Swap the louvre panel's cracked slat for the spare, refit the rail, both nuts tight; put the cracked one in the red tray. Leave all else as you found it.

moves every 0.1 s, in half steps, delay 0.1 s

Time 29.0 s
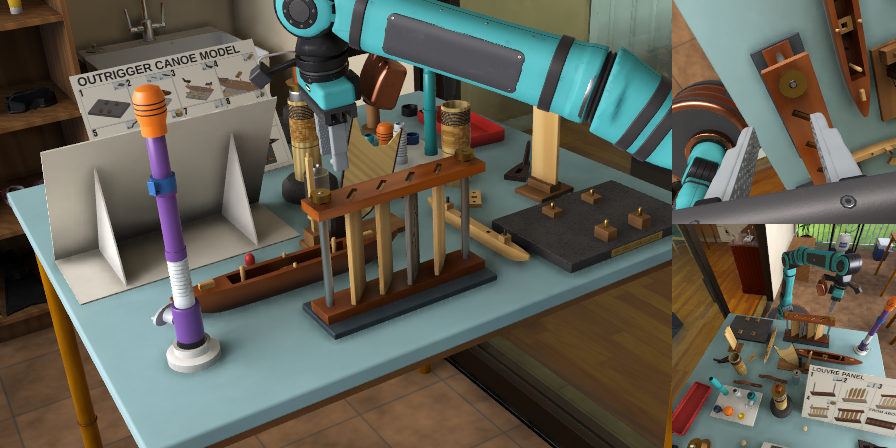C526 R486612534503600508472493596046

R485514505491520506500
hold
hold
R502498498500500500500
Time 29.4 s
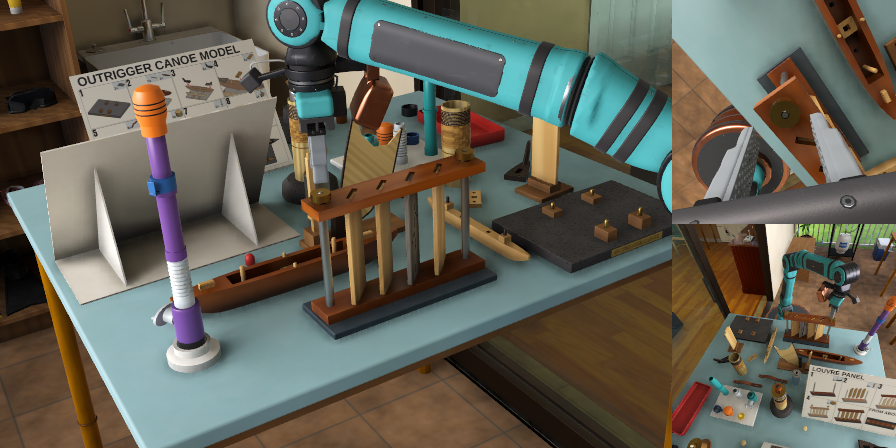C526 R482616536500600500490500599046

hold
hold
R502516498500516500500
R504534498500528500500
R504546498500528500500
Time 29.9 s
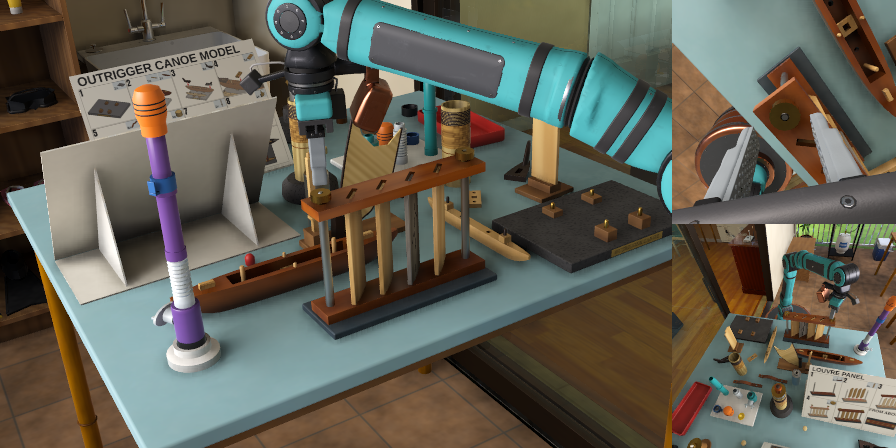C526 R482619536500600500497500600046

R504544498500518500500
R502532498
R502520498500504500500
R502508498
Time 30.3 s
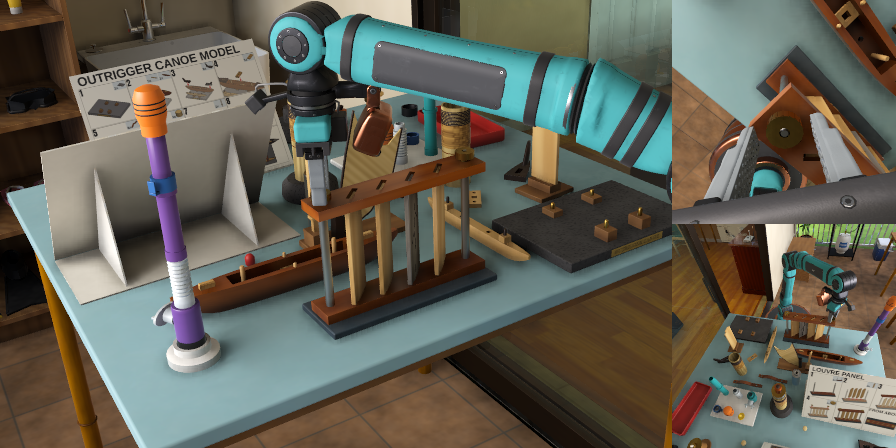C526 R482626536500600500506500600046

hold
hold
R502498498500500500460
R502498498500500500460
R504498498500500500460
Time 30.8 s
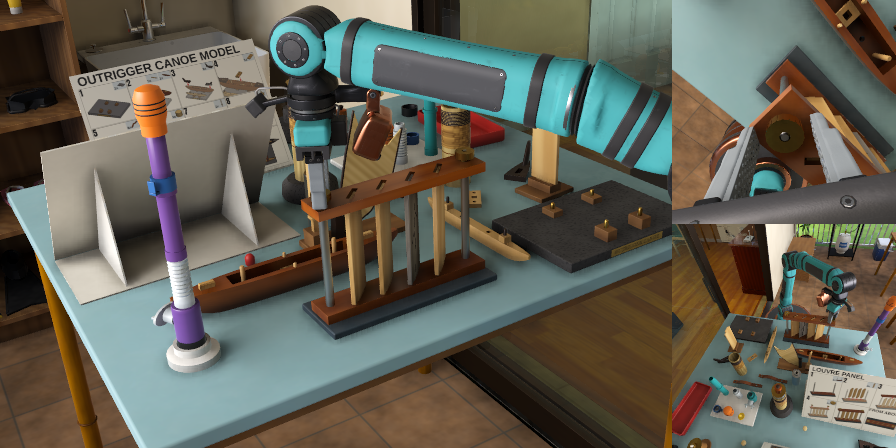C526 R482626536500600500506500600031

R504496498500500500490
R504496498500500500490
R504496498500500500490
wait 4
R504496496500454500500
R504496496500410500500
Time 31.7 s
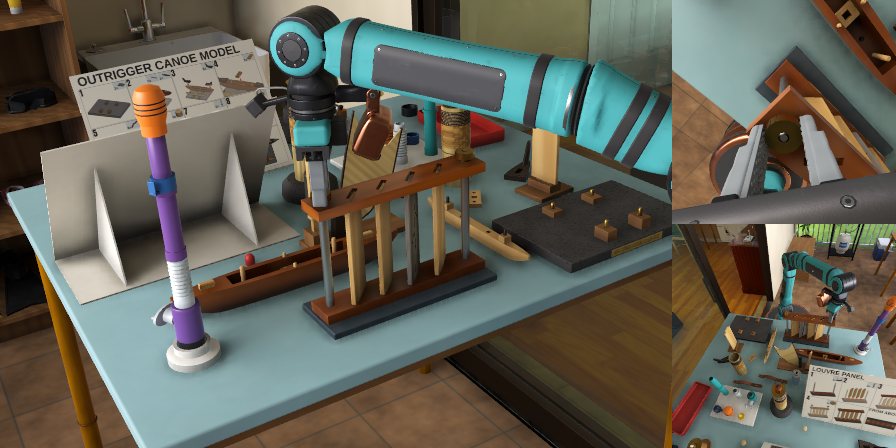C526 R482626536500600500505500600029

R504496496500376500500
R503496496500368500500
R503496497500364500500
R502496497500364500500
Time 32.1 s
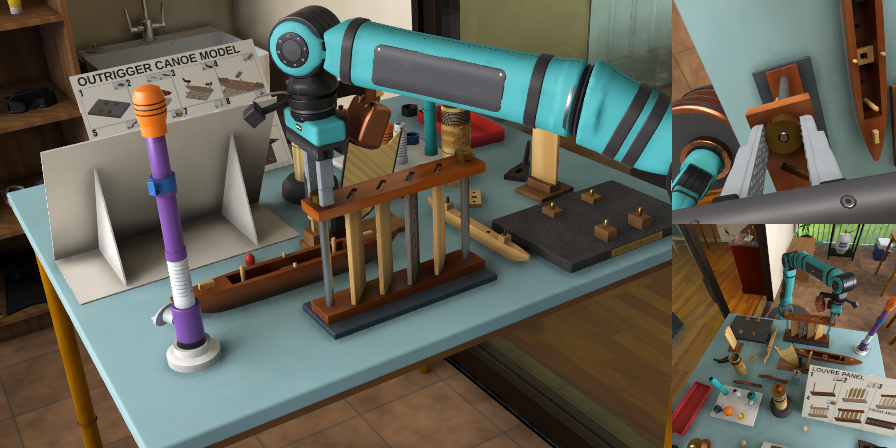C526 R482626536500600500447500585029

R504496496500364500500
R504496495500366500500
R505496496500366500500
R503496495500364500500
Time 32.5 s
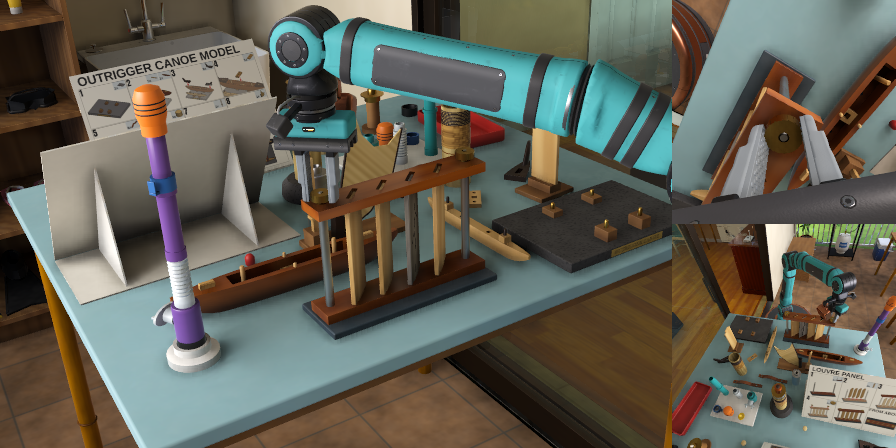C526 R482626536500600500400500510029

R504496496500364500500
R505496495500364500500
R504496495500366500500
R505496496500364500500
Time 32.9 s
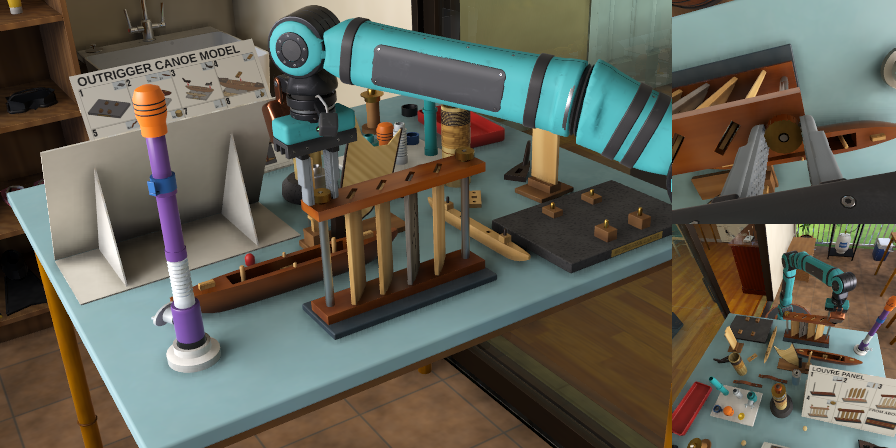C526 R482626536500600500418500442029

R504496496500364500500
R505496497500364500500
R505496496500366500500
R506496497500366500500
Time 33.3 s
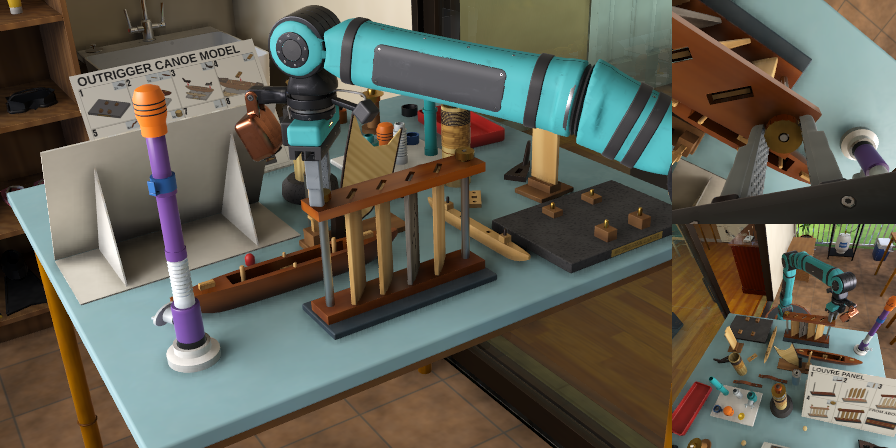C526 R482626536500600500496500400029

R504496496500364500500
R505496497500364500500
R504496496500364500500
R505496497500366500500
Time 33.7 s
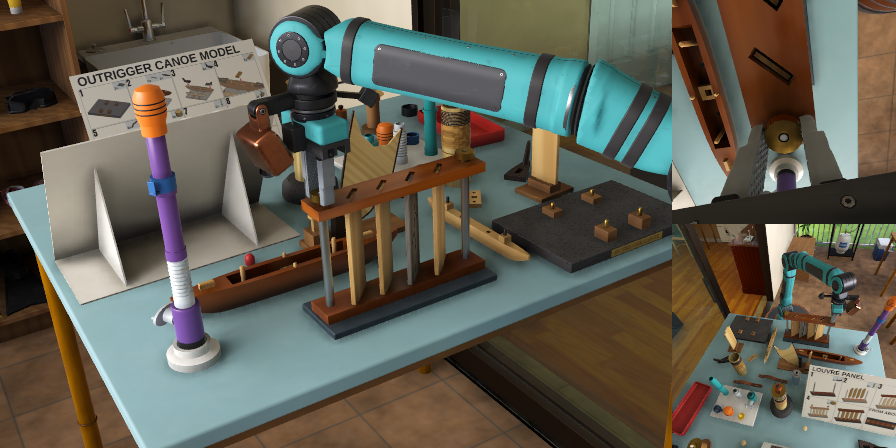C526 R482626536500600500570500429029

R505496496500366500500
R505496497502364499500
R503496497502364499500
R504496498500364500500
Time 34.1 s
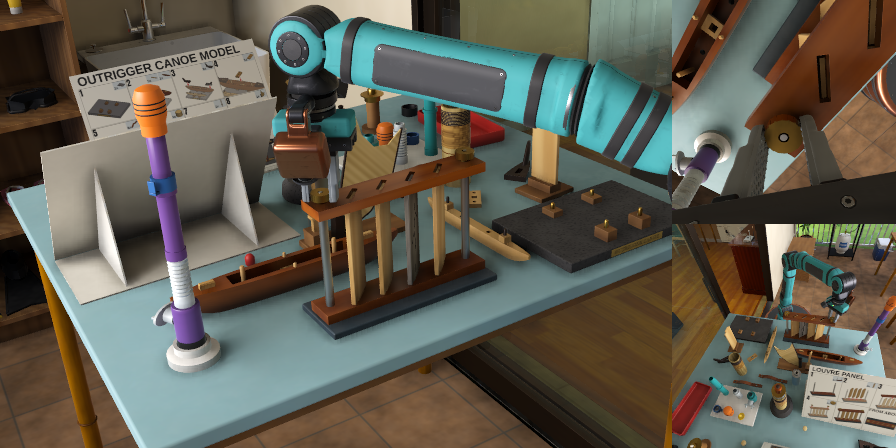C526 R482626536500600500600500492029

R504496499500382500500
R503496497500406500510
R504496497500440500500
R504496498500468500500
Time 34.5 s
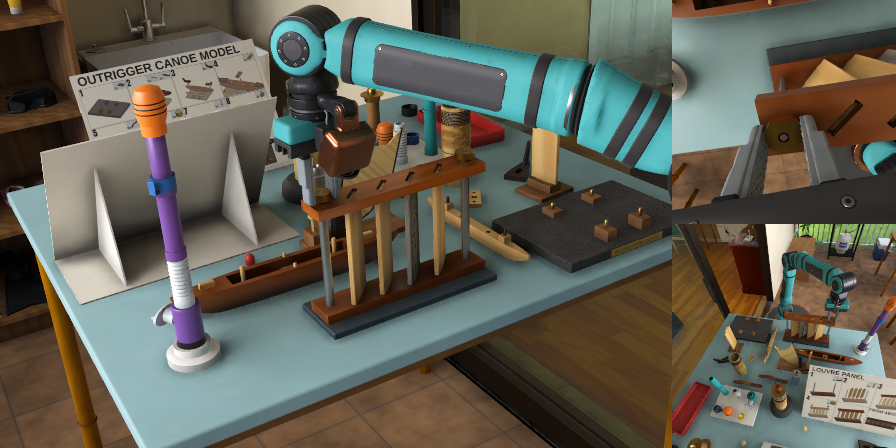C526 R482626536500600500577500564039

hold
hold
R501498499500530500500
R503498497500574500500
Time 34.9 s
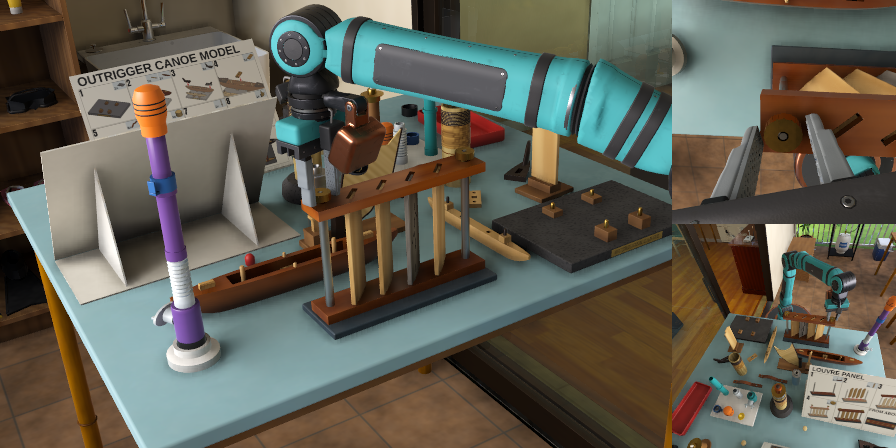C526 R482626536500600500571500571039

R503498497500610500500
R502496497500628500500
R503496499500632500500
R502496499500634500500
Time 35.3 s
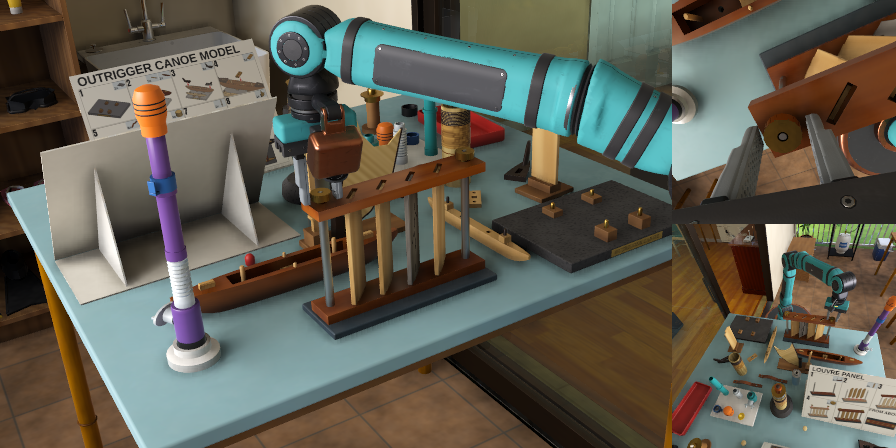C526 R482626536500600500597500524039

R502498498500634500500
R502498498500634502500
R502498499501634502500
R503496498501634502500
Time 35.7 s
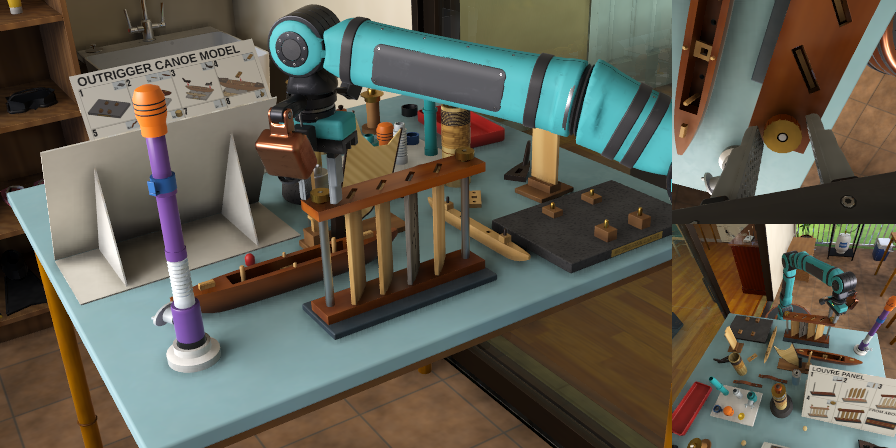C526 R482626536500600500584500446039

R504496499500634500500
R504496498500634500500
R503498499500634500500
R502498498500634500500
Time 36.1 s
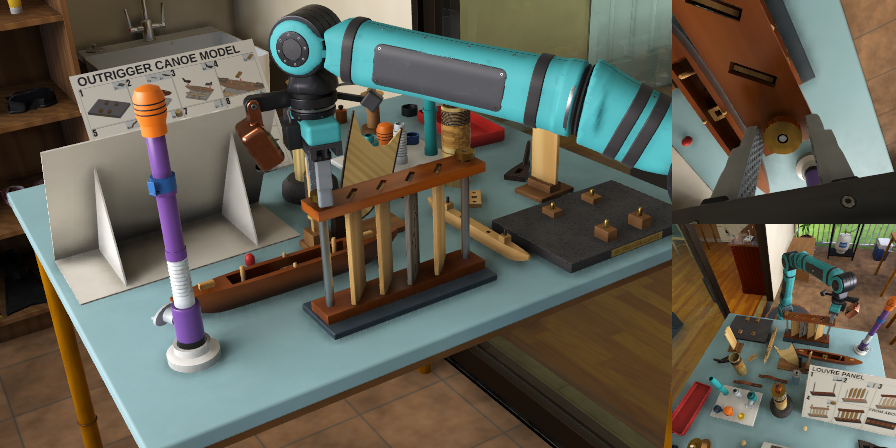C526 R482626536500600500518500402039

R502498498500634502500
R501496498500634502500
R503496497501634502500
R503496498500632500500
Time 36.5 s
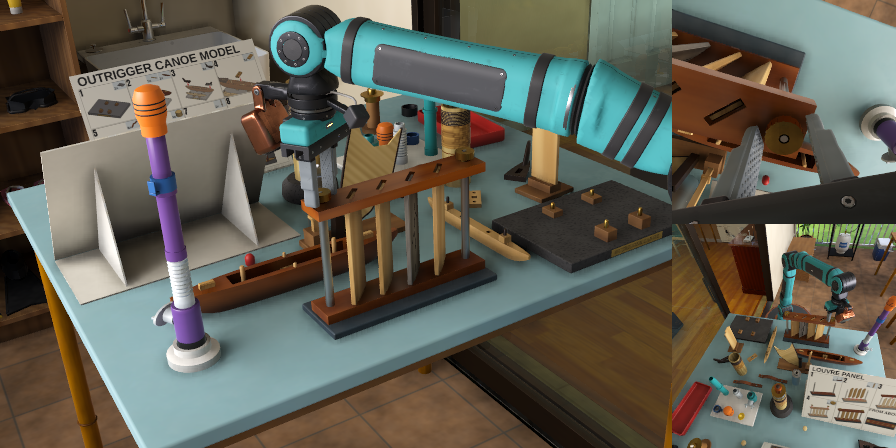C526 R482626536500600500441499420039

R503498497501632499500
R503498499501634498500
R503498499500634500500
R502496498500634500500
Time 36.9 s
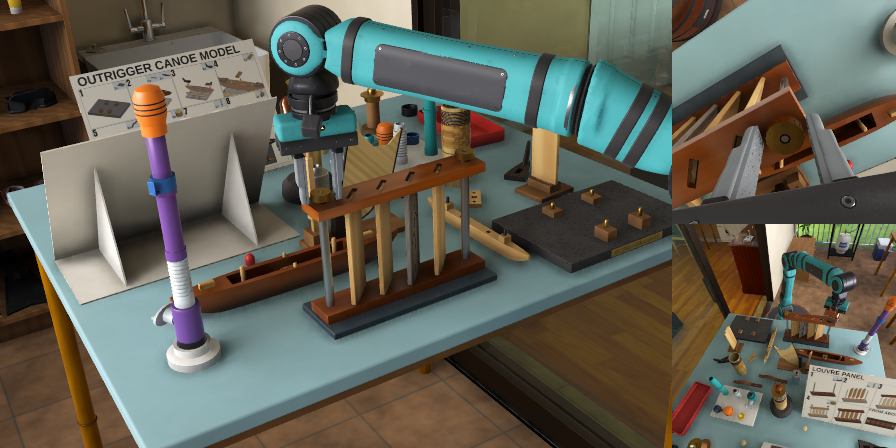C526 R482626536500600500400500498039

R504496498500634500500
R501496498500634500500
R502498499500634500500
R502496499500634500500
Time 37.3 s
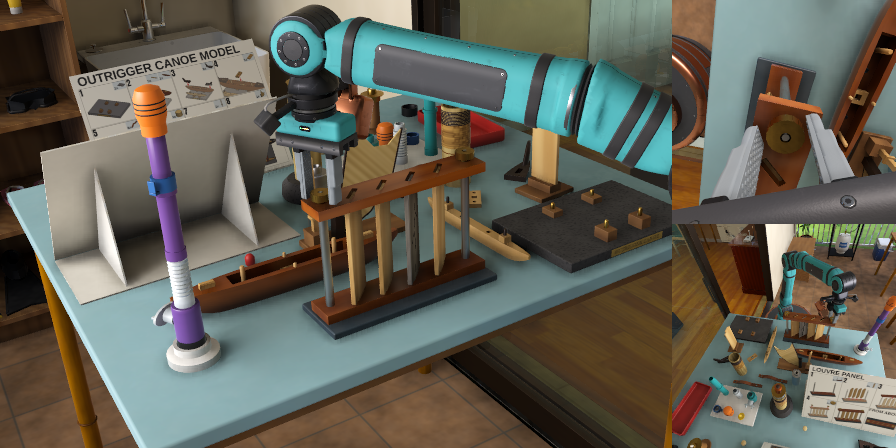C526 R482626536500600500430500571039

R504498498500626500500
R504496497500602500500
R503498497500574500461
R502496498500540500500
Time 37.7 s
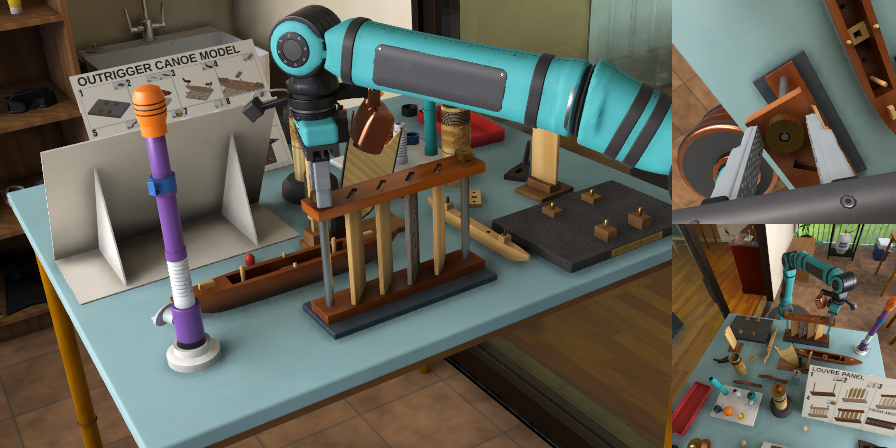C526 R482626536500600500488500599039

R502498498500518500500
hold
hold
hold
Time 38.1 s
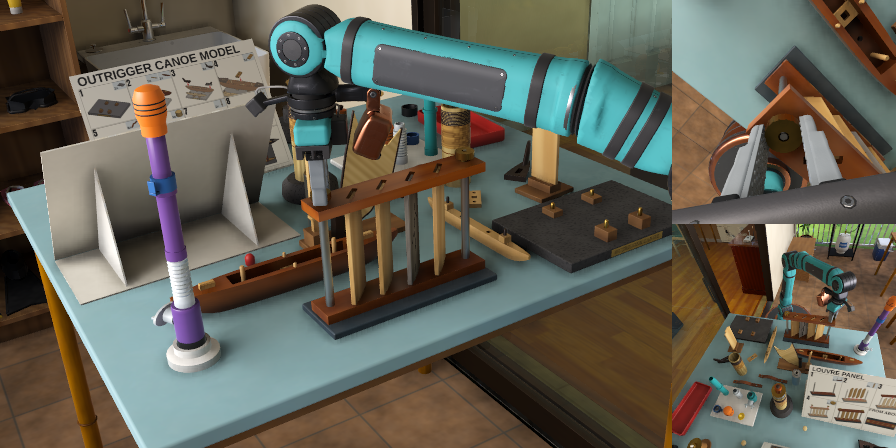C526 R482626536500600500506500600028

R502498498500454500500
R502498498500408500500
R502498496500374500500
R503498496500366500500
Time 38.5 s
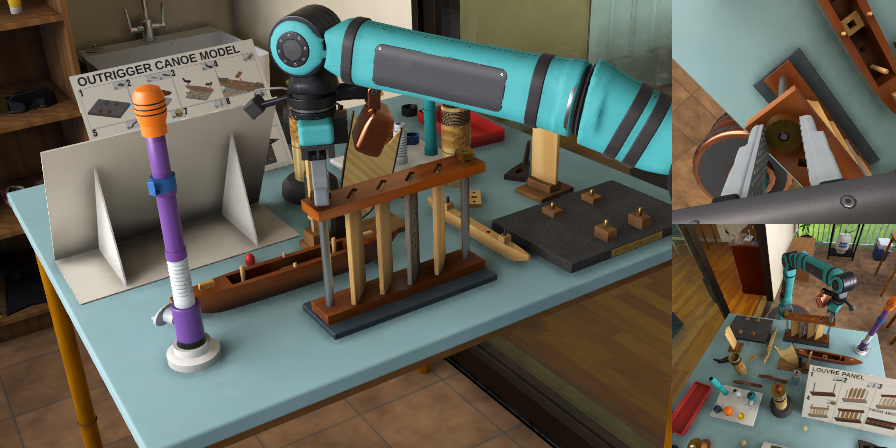C526 R482626536500600500475500597028

R501498496500364500500
R502498497500364500500
R504498496500364500500
R504498495500364500500
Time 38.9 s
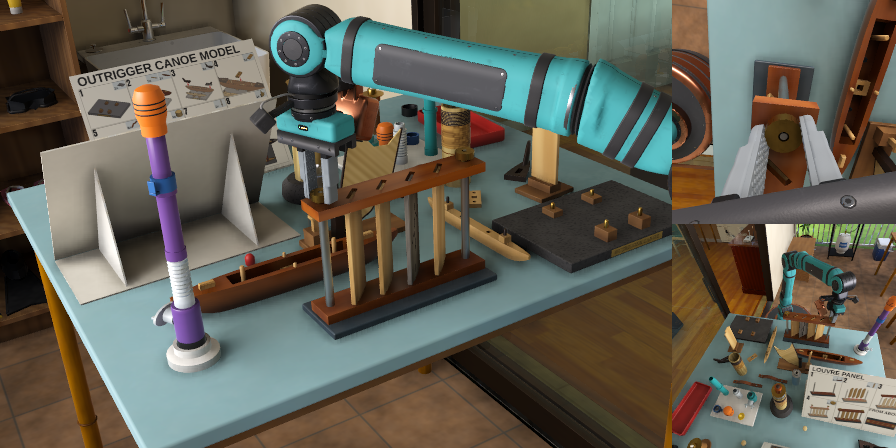C526 R482626536500600500413499549028

R504498494500364500500
R503498495500364500500
R504498494500362498500
R505498495500362498500
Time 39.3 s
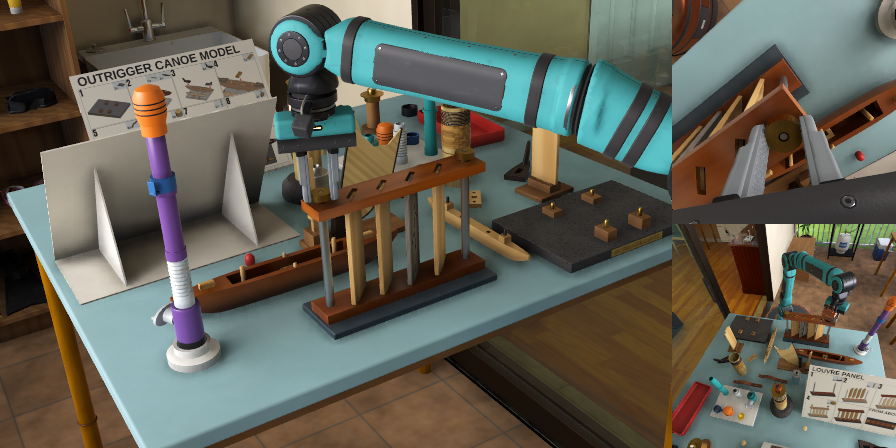C526 R482626536499600500405500470028

R504498495500364500500
R505498496500364500500
R504498496500364500500
R505498497499364498500
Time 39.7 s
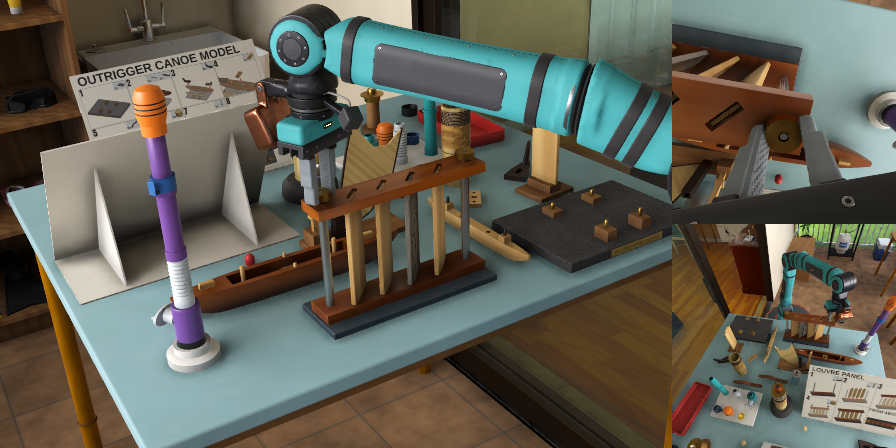C526 R482626536499600500456500410028

R505498496499364498500
R505498495500364498500
R504498496500364500500
R505498497500364500500
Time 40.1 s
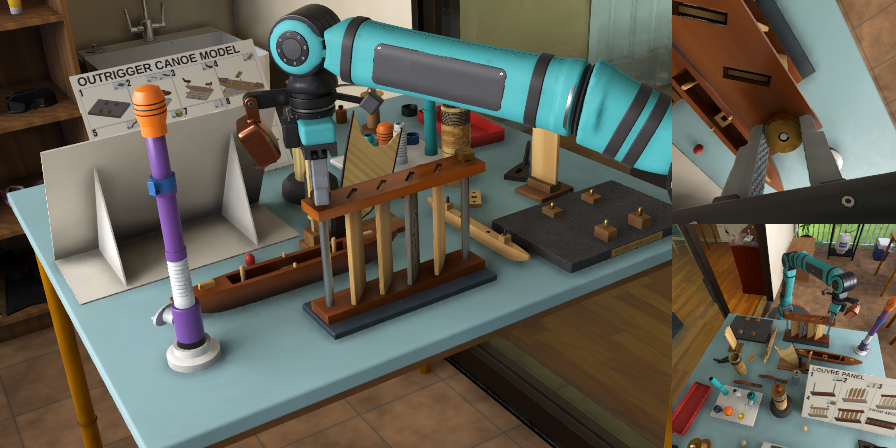C526 R482626536500600500535500406028

R505498498500364500500
R505498497501362498500
R506498498502362499500
R505498497500364500500
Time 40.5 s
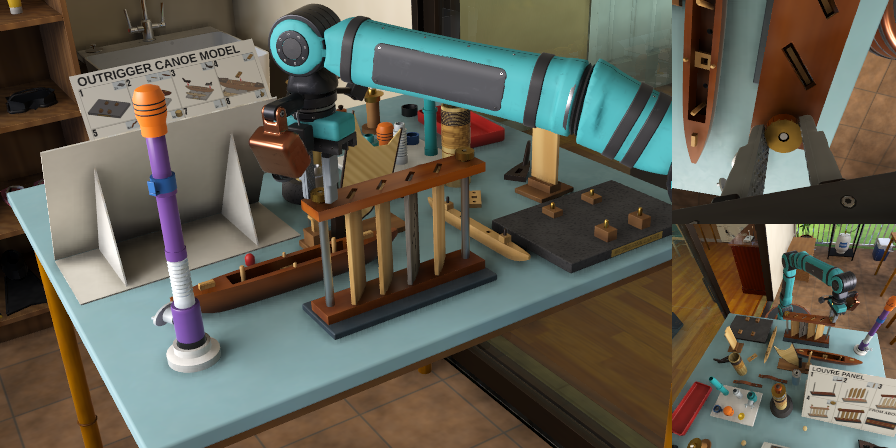C526 R482626536500600500588500452028

R503498497500364500500
R504498498500364500500
R504498498500380500500
R503498497500404500510
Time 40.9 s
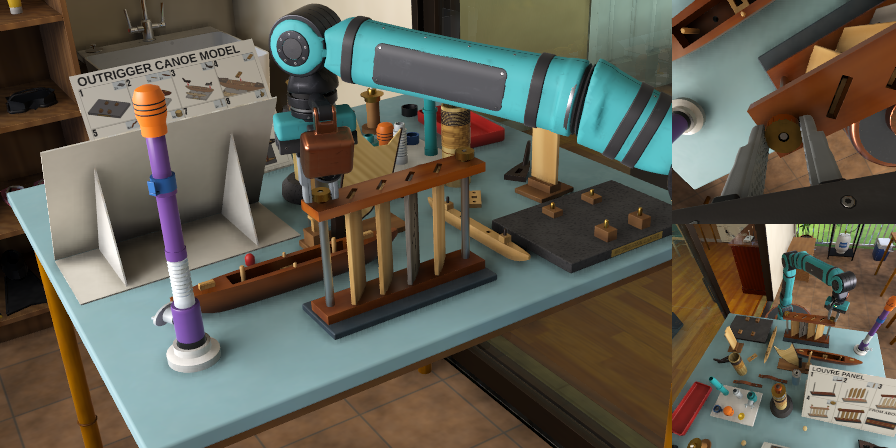C526 R482626536500600500595500531028

R504498497500438500500
hold
R503496500500516500500
R501496499500570500500
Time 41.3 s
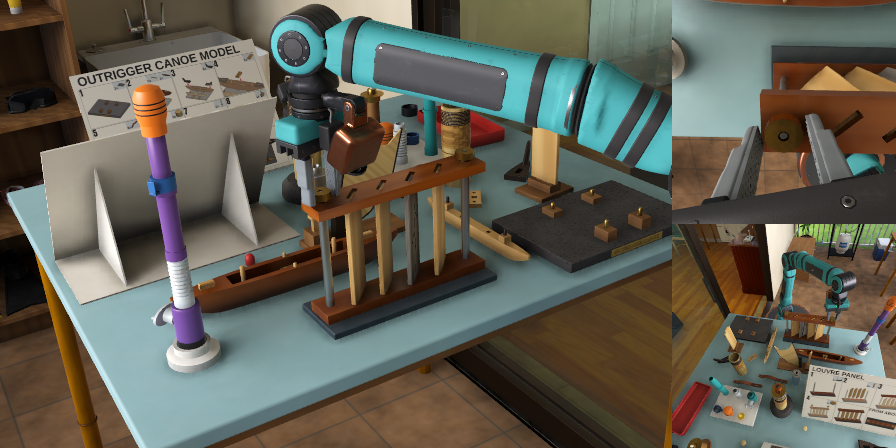C526 R482626536500600500572500569038

R501496499500610500500
R502498497500628500500
R504498497500632500500
R504498499500634500500
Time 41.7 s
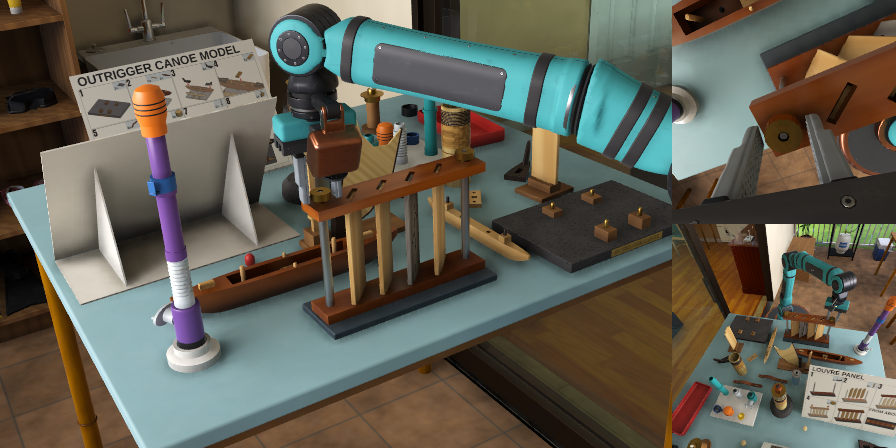C526 R482626536500600500597500524038

R502496498500634500500
R502496500500634500500
R501496497501634502500
R503498498501634502500
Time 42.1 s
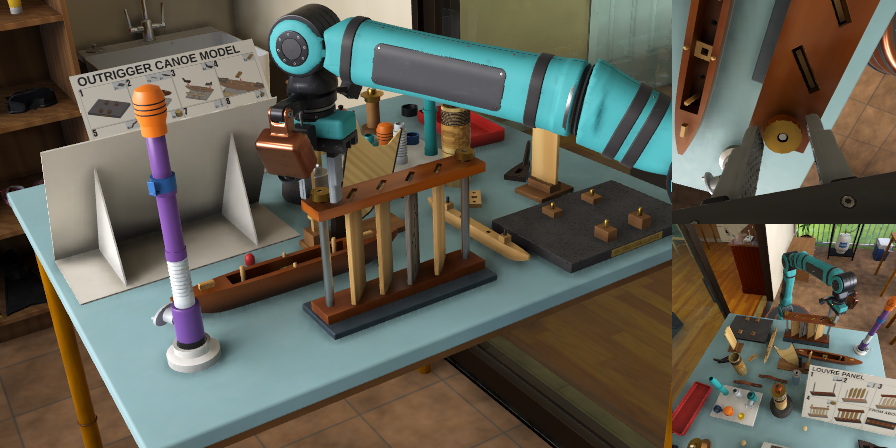C526 R482626536500600500584500446038

R503498497501634501500
R504498498500634500500
R503496499500634500500
R502496498500634502500
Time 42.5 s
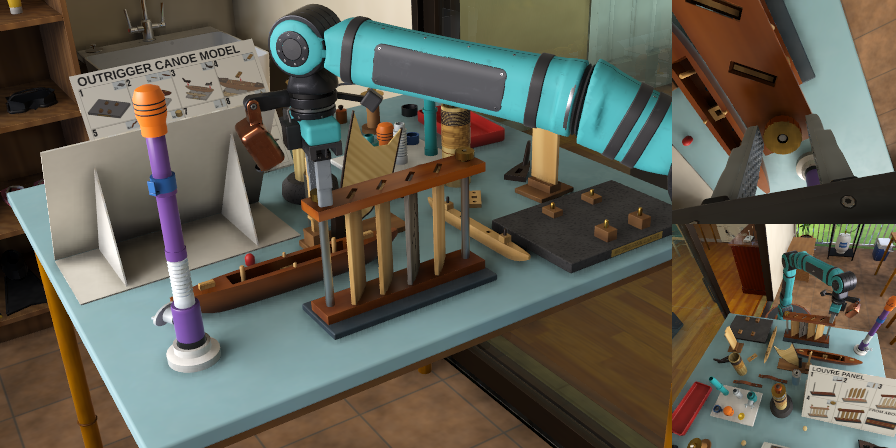C526 R482626536500600500508500400038

R502496498500634502500
R503498497500634500500
R504498498500634500500
R502498499500634500500
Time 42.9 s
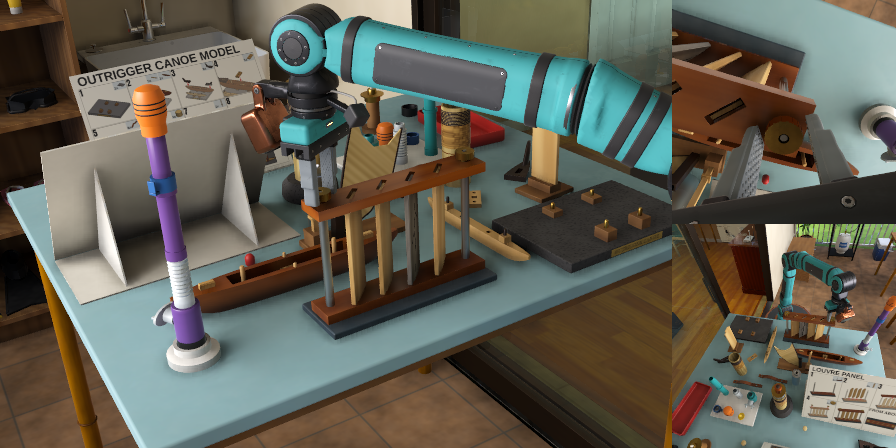C526 R482626536500600500433500426038

R501496499500632500500
R504496498500632500500
R503496497500634500500
R502496498500634500500
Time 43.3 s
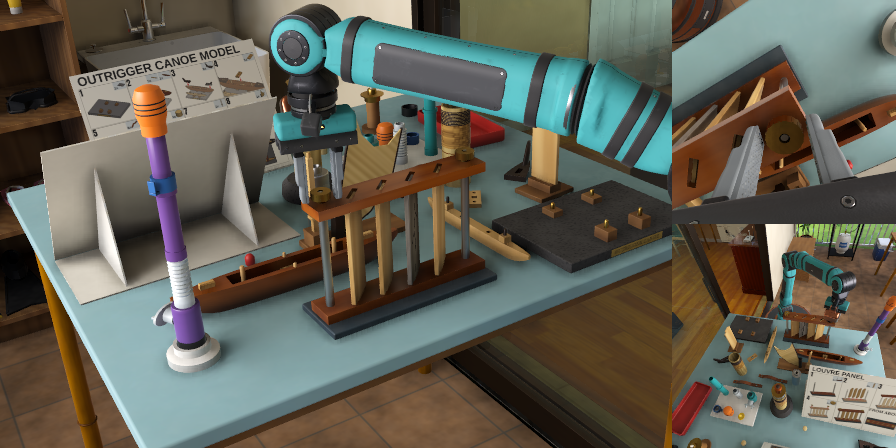C526 R482626536500600499401500487038

R502496498500634500500
R502498499500634500500
R504498498500634500500
R503498497500634500500
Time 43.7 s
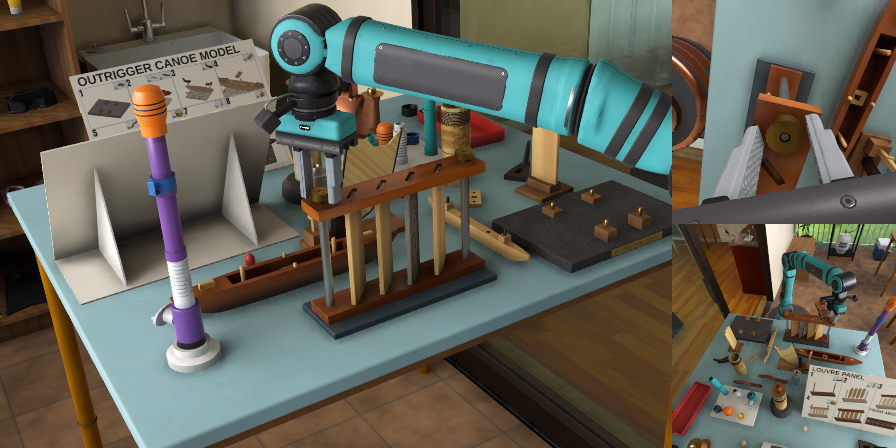C526 R482626536499600500430499571038

R502496497498626499500
R503496499498602499500
R502496499500574500462
R502498498500540500500
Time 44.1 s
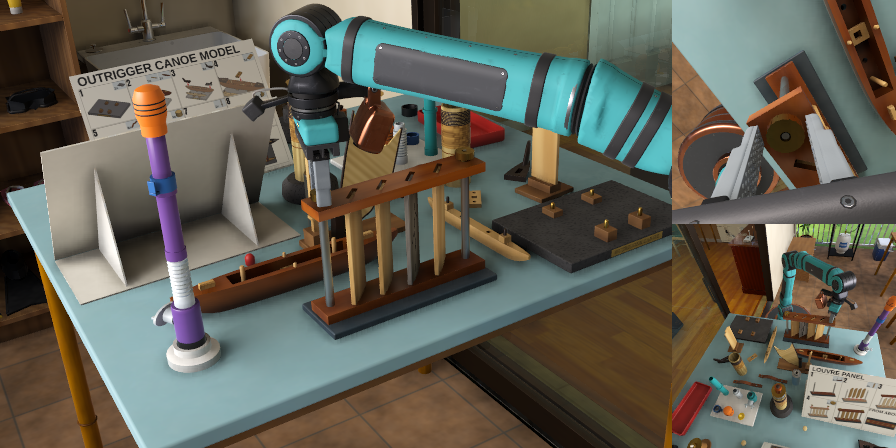C526 R482626536500600500488500599038

R502498498500518500500
hold
hold
hold
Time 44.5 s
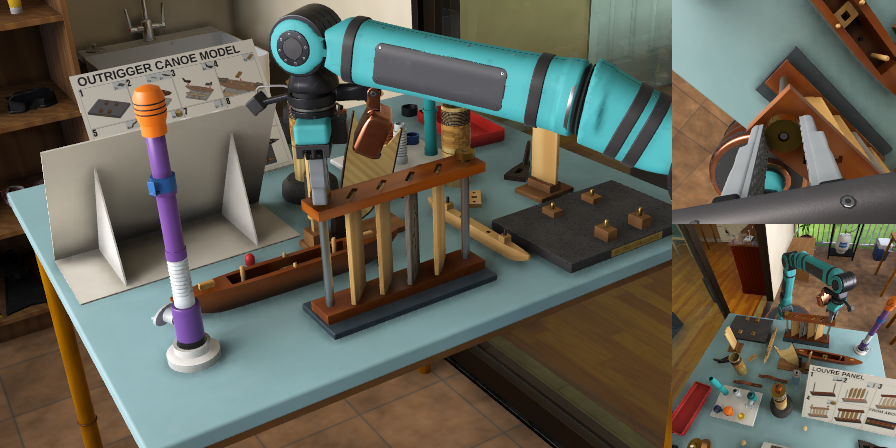C526 R482626536500600500506500600028

R502498498500454500500
R502496498500408500500
R502496496500376500500
R503496496500368500500
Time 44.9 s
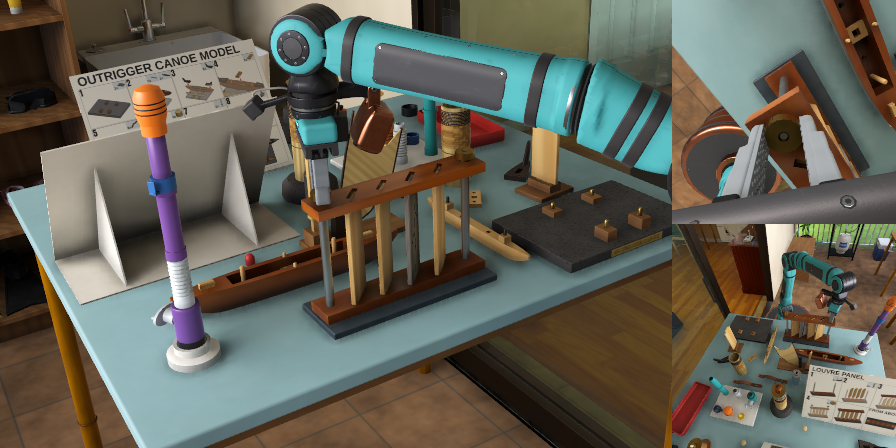C526 R482626536500600500465500594028

R503496497500366500500
R502496497500364500500
R504496496500366500500
R504496495500366500500
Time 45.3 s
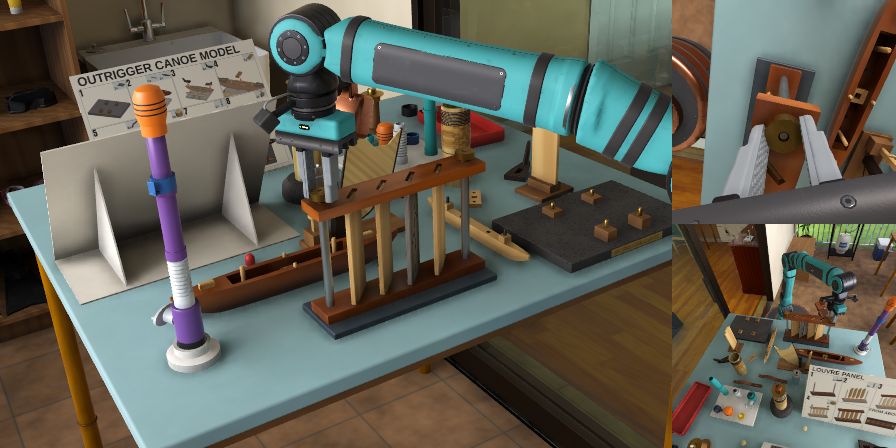C526 R482625536500600500412500548028

R503496497500366500500
R503496495500364500500
R504496496500364500500
R505496495500364500500
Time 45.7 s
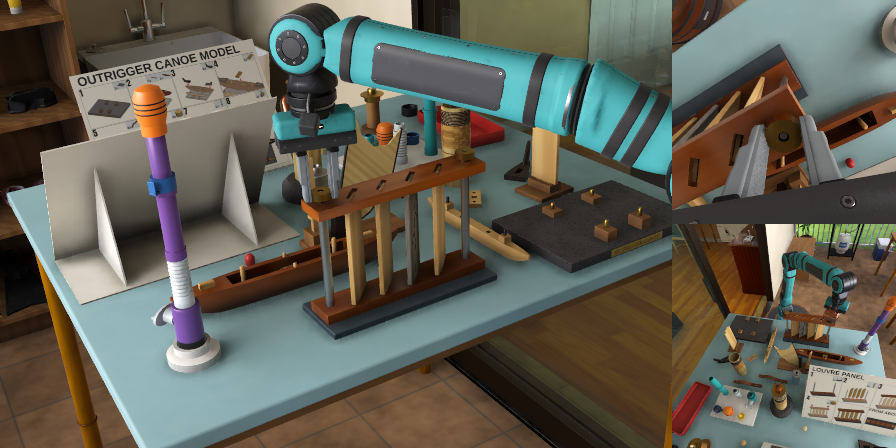C526 R482625536500600500405500469028

R504496495500366500500
R505496496500366500500
R504496496500366500500
R505496497500364500500
